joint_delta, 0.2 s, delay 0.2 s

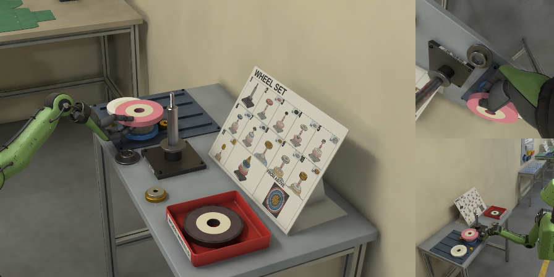R joints 10 20 111 -68 -153, 601 -336 77, 94 -33 5, 6 3 -100, 12, tips 15 35 124, 20 61 126, 5 62 125, -12 63 122. Torso joints 628. Base. Camera -304 -1609 930, 60 62 -50, 73 -69 2

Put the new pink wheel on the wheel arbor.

R502508530499525488t506541476i500473488m500487494r500494498 B500500500
